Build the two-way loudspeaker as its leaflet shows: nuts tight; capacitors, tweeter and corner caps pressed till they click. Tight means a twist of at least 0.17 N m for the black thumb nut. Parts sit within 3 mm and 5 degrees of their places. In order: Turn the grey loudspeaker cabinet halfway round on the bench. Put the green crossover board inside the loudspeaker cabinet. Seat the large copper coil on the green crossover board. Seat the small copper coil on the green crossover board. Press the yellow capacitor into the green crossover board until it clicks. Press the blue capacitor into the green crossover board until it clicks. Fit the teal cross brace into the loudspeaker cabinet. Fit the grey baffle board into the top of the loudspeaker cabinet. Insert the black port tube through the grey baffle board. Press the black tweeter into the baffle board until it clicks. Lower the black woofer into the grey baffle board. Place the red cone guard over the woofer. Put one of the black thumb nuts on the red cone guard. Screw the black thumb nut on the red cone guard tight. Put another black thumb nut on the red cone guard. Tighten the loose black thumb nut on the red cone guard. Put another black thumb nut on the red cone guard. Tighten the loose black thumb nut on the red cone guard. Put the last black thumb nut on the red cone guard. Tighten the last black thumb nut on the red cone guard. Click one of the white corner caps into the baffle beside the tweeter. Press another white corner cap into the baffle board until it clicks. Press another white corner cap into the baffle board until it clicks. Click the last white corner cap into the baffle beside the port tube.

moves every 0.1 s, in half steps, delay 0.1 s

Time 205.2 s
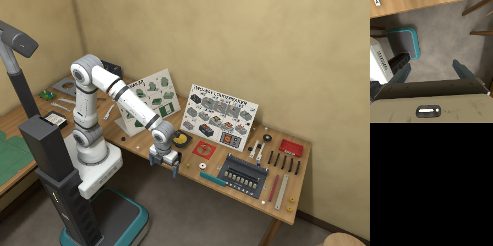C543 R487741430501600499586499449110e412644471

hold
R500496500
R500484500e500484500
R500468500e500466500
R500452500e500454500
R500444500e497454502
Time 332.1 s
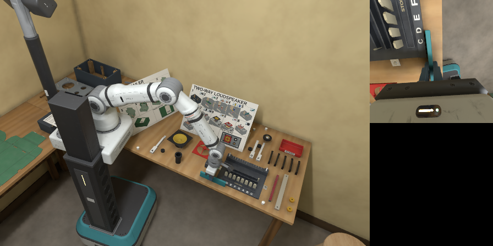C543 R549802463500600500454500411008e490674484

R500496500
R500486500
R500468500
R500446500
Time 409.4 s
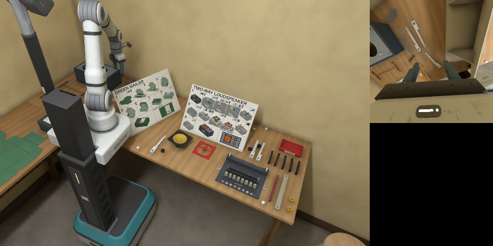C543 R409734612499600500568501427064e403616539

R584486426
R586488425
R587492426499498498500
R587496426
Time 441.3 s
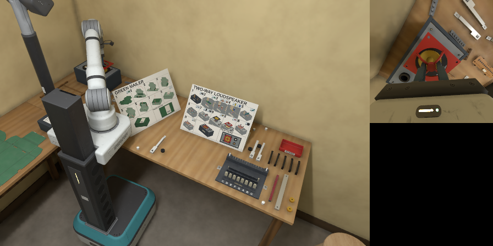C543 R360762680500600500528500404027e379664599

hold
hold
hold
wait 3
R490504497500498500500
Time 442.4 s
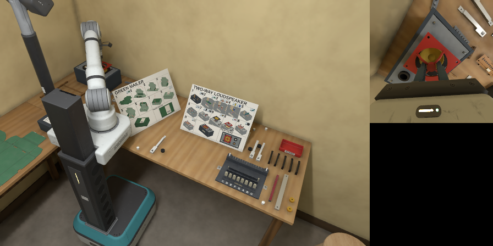C543 R356766680499600500528501404027e378665600

R498520501
R500510500
R500504500
hold
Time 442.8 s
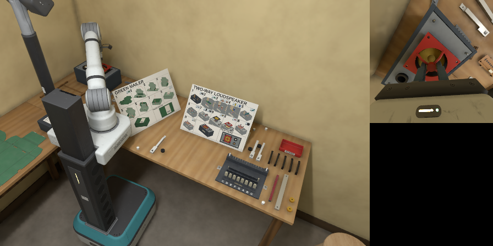C543 R356769680500600500528501404027e378666600

hold
hold
R500508500
R500516500
R500520500
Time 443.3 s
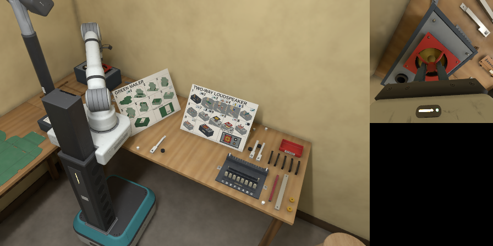C543 R356771680499600500528501404027e377667601

R500518500
R500510500
hold
hold
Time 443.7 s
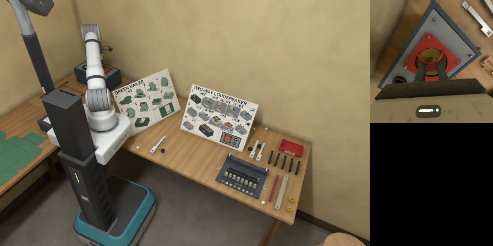C543 R356773680499600500528501404027e377668602

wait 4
R500500500500498500511
hold
R500500500500500500500
hold
R500500500
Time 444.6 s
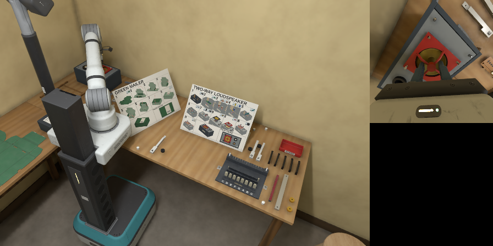C543 R356773680499600500529501404038e377668602

hold
R500496500
R500486500
R499470498
R499456498
R509444488
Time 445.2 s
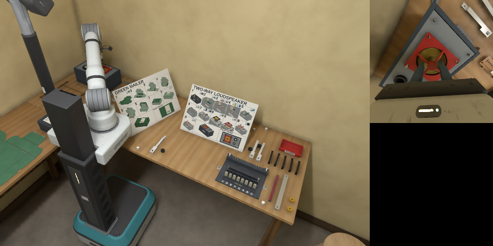C543 R356769680499600501529501404038e378666600

R525432474
R544426455
R558432437
R567444426
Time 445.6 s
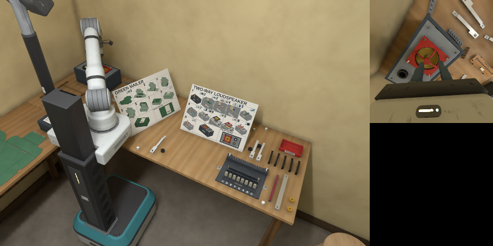C543 R362755673499600501529501404038e383651592

R574454421
R574460418
R574464418
R576466417497498500500
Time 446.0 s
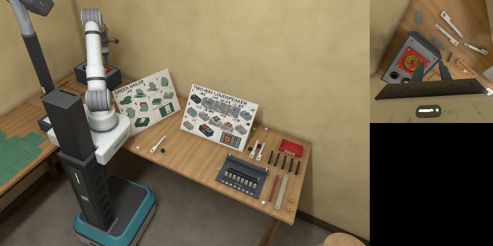C543 R377746657499600501529501404038e391636578

R577470419
R578472418
R578474418
R578474418
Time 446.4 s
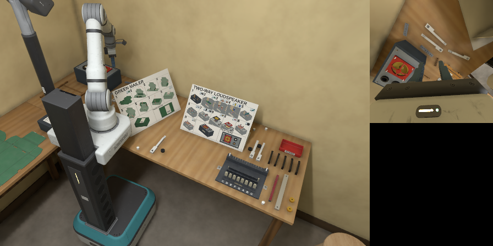C543 R393740641499600500530501405038e399626564

R580476419500498500500
R580478419
R580480419
R580482419
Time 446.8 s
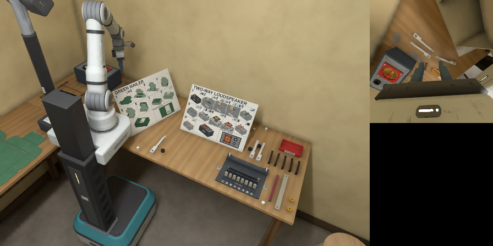C543 R410736624499600501531501405038e404619549

R582486420
R584488421499498498500
R584490421
R584494421
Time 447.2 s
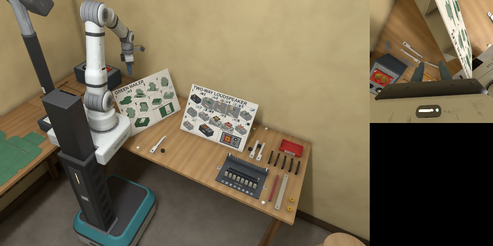C543 R427733607499600501531501405038e407616536

R584498419
R580506416
R576514414499498498500
R572524412
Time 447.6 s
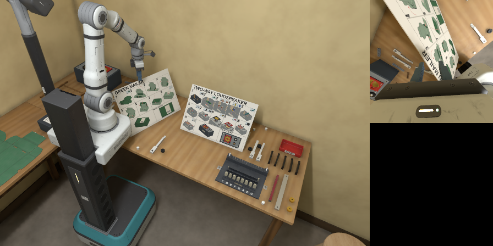C543 R443733590499600501532501405038e408615528

R569530412
R564538411
R557546411
R551554411
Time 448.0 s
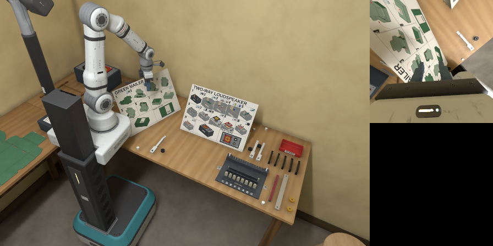C543 R457740572499600501532501405038e412615526

R547558411
R544562411
R539566412
R535570412
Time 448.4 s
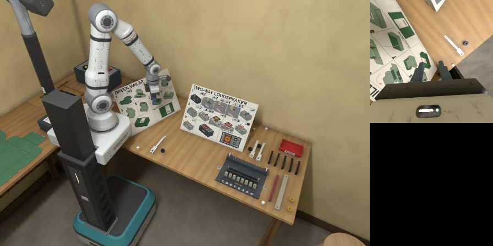C543 R466752554499600501532501405038e423617527

R532572415
R529574414
R532574415
R532574415
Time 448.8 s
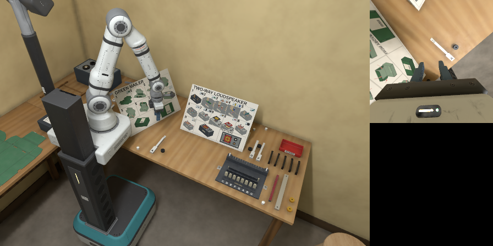C543 R472767536500600500532500405038e442623526

R532574415
R530570419
R527564428
R519550444
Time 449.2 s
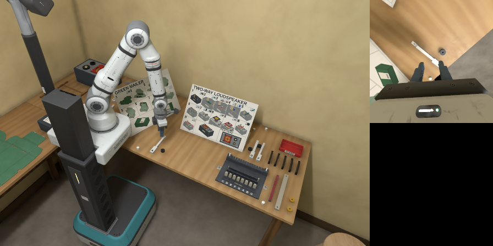C543 R478781519500600500532500405038e460633517

R514534462500500500500
R507518480
R504506492
hold
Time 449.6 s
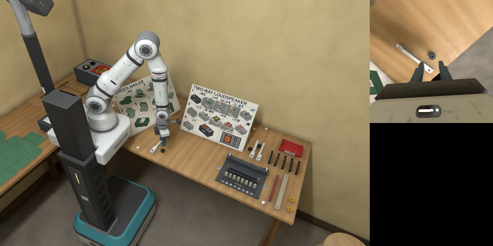C543 R481787512499600500532500405038e465637513

hold
hold
hold
hold
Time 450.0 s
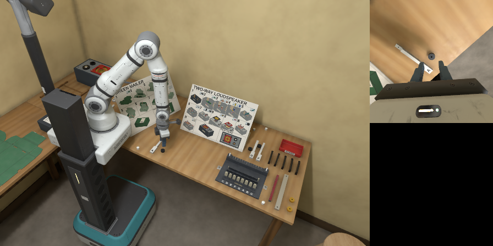C543 R481787512500600500532500405038e465637513

hold
R500512500
R500526500
R502548499
R502560499
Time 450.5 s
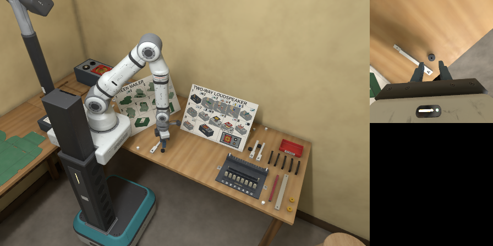C543 R481792512500600500532500405038e470642512

R499560498
R500548500
R498536501
R498526501
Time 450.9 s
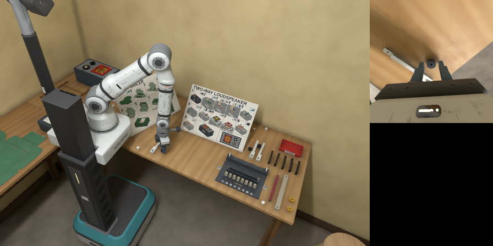C543 R481803512500600500532500405038e479652512

R499514498
R502504499
hold
hold
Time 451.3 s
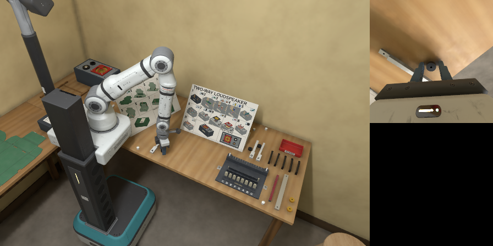C543 R481805512500600500532500405038e480653512

hold
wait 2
R500500500499500498463
hold
hold
